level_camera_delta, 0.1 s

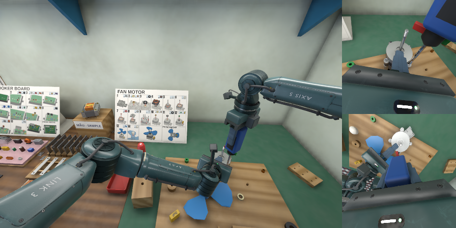R 231 349 386, 0 100 -1, 84 0 55, 42. L 205 489 409, 48 44 76, 84 1 -54, 0. Base. Camera 587, 0 54 84, 100 0 0

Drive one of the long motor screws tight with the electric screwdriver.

R501509504500503500490 L497525499494500504500 B500500500
